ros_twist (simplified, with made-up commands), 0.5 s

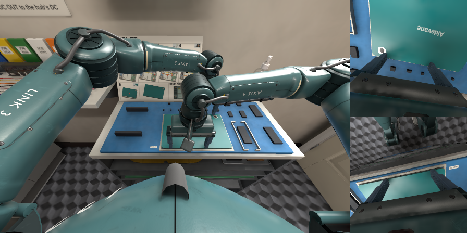R 319 -45 40, 0 0 -100, 0 100 0, 110. L 477 -106 40, 0 0 -100, 1 100 0, 110. Base. Head 0 46. Camera 110 1 389, 70 0 -72, 0 -100 0

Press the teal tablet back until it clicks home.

right_twist: {linear: {x: 0.005, y: 0.002, z: -0.024}, angular: {x: 0.00, y: 0.00, z: 0.00}}
right_gripper: {position: 0.110}
left_twist: {linear: {x: -0.005, y: 0.002, z: -0.023}, angular: {x: 0.00, y: -0.01, z: 0.00}}
left_gripper: {position: 0.110}
cmd_vel: {linear: {x: 0.000, y: 0.000}, angular: {z: 0.000}}
head: {pan: 0.00, tilt: 0.00}
